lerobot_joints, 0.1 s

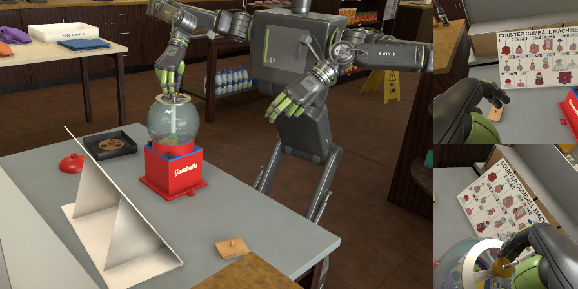R joints 113 64 -107 129 70 -64 58, 434 -200 335, -1 2 -100, 97 24 0, 22, tips 13 29 124, 24 65 125, 6 66 125, -10 41 57, -21 41 52. L joints 111 74 -108 142 64 -50 90, 380 145 341, -1 -51 -86, -100 0 1, 70, tips 15 -5 125, 24 -89 125, 6 -89 125, -10 -41 66, -21 -39 60. Torso joints 429. Base. Camera 1319 616 722, -73 -53 -43, -60 80 5
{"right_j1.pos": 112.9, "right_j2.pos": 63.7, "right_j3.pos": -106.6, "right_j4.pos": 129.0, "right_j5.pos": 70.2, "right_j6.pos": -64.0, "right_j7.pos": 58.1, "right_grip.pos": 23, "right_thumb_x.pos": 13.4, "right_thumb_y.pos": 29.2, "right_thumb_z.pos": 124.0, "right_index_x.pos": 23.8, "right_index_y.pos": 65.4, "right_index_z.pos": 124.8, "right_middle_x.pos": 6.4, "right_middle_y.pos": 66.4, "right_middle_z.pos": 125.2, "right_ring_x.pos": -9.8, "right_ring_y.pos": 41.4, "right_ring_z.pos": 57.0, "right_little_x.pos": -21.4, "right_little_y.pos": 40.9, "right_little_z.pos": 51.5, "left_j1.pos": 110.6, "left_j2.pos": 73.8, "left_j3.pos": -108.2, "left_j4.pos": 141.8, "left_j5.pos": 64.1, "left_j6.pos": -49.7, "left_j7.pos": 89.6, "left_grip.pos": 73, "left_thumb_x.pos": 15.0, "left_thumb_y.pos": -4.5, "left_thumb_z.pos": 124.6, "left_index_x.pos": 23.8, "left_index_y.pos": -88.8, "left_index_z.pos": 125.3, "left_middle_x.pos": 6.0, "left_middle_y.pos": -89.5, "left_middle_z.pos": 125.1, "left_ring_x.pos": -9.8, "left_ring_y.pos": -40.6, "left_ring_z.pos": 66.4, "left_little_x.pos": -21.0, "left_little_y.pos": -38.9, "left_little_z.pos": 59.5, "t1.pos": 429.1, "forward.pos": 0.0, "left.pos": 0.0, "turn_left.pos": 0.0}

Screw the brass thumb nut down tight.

{"right_j1.pos": 114.4, "right_j2.pos": 55.0, "right_j3.pos": -107.9, "right_j4.pos": 130.5, "right_j5.pos": 65.4, "right_j6.pos": -80.3, "right_j7.pos": 89.3, "right_grip.pos": 7, "right_thumb_x.pos": 17.3, "right_thumb_y.pos": 48.4, "right_thumb_z.pos": 118.2, "right_index_x.pos": 22.3, "right_index_y.pos": 57.1, "right_index_z.pos": 122.6, "right_middle_x.pos": 6.1, "right_middle_y.pos": 56.1, "right_middle_z.pos": 121.3, "right_ring_x.pos": -10.4, "right_ring_y.pos": 41.8, "right_ring_z.pos": 56.7, "right_little_x.pos": -21.0, "right_little_y.pos": 41.0, "right_little_z.pos": 51.2, "left_j1.pos": 110.7, "left_j2.pos": 73.8, "left_j3.pos": -108.2, "left_j4.pos": 141.8, "left_j5.pos": 64.1, "left_j6.pos": -49.7, "left_j7.pos": 89.5, "left_grip.pos": 72, "left_thumb_x.pos": 15.3, "left_thumb_y.pos": -4.7, "left_thumb_z.pos": 124.6, "left_index_x.pos": 23.4, "left_index_y.pos": -87.8, "left_index_z.pos": 125.4, "left_middle_x.pos": 6.0, "left_middle_y.pos": -89.7, "left_middle_z.pos": 125.1, "left_ring_x.pos": -9.8, "left_ring_y.pos": -40.7, "left_ring_z.pos": 66.4, "left_little_x.pos": -21.6, "left_little_y.pos": -38.6, "left_little_z.pos": 59.6, "t1.pos": 429.0, "forward.pos": -0.1, "left.pos": 0.1, "turn_left.pos": 0.0}
